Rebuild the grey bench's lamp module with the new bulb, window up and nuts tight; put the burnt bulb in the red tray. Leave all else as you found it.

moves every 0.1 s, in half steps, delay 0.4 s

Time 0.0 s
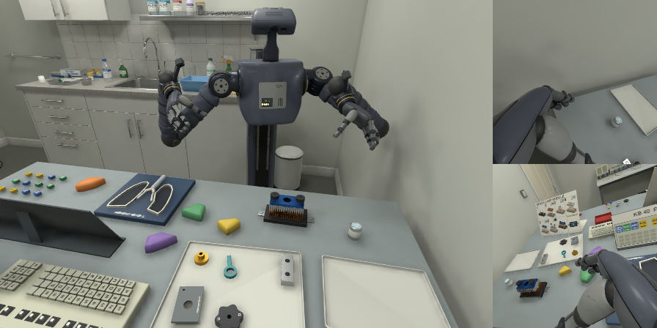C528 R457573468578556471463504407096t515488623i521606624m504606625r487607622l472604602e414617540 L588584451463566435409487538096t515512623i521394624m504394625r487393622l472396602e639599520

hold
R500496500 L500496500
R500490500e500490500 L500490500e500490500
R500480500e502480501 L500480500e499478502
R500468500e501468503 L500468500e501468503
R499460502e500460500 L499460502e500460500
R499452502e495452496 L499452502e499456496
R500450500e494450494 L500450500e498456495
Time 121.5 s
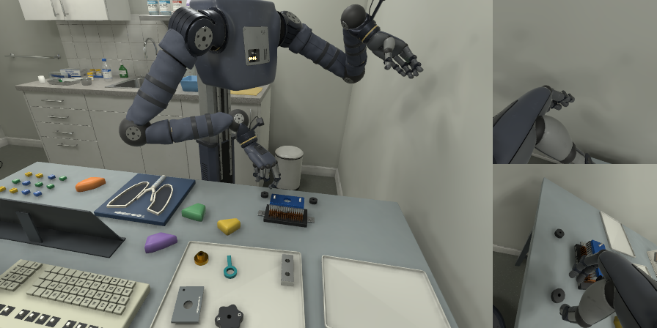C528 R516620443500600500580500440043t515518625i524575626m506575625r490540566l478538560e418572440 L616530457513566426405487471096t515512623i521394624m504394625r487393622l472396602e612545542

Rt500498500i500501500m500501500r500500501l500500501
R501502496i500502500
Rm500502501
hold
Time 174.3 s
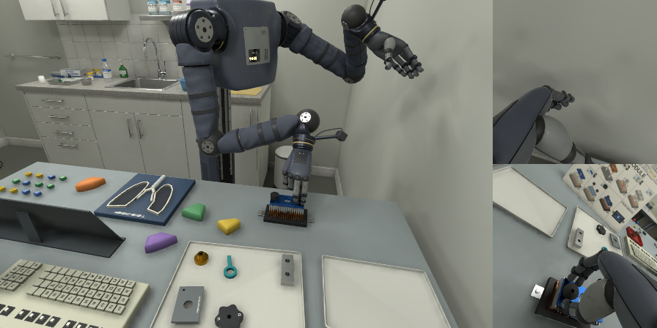C528 R541613414500600500476500403029t515525624i524569625m506568625r490542557l478542553e472588453 L616530458513566426405487471096t515512623i521394624m504394625r487393622l472396602e612545542

R501500503503390499500l500500502e418436392
R502498501503390499500r500500501
R498498499503390499500
R498498499503390499500
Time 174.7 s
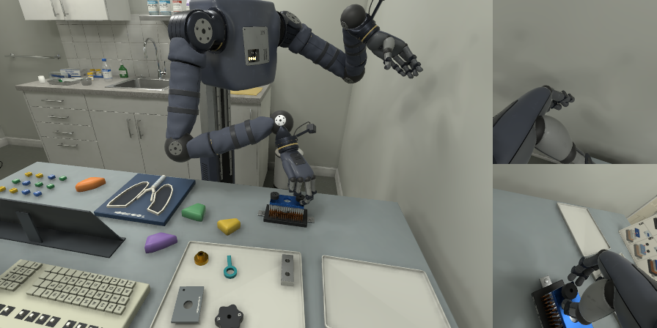C528 R540613414499600499553500415029t515525624i524569626m506569625r490540564l479539558e450584437 L616530457513566426405487472096t515512623i521394624m504394625r487393622l472396602e612545542

R501498498503396497500
R501498498503404497500
R501498498501408498500
R501498498501408498500
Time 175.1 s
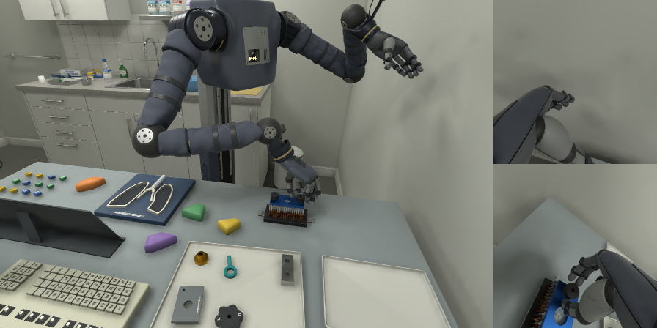C528 R540614414499600499598501481029t515525624i524569626m506569625r490540566l479539560e437569414 L616530457513566426405487471096t515512623i521394624m504394625r487393622l472396602e612545542

R501498498503404499500
R500498500502398501500
R502498501502392501500t500505500i500494500m500496501
R504500501502390501500
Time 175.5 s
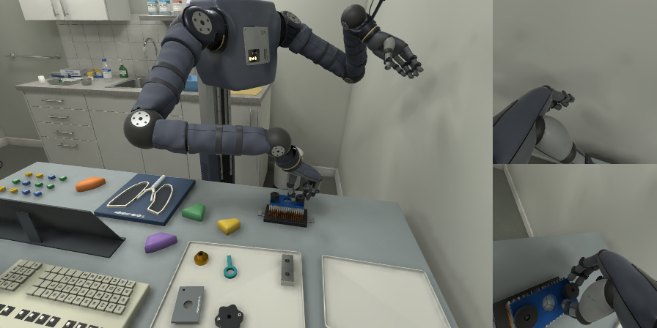C528 R540613414500600499586501551029t515525624i524569626m506569625r490540566l479539560e441556399 L616530457513566426405487471096t515512623i521394624m504394625r487393622l472396602e612545542

R504500501502400501500i500494500m500496500
R500500500499438502500t499504500i500495500m501500500
R500500500499478502500t499503499i499498499m500498499
Rt499508497i499496498m500496498r500500498l500500498
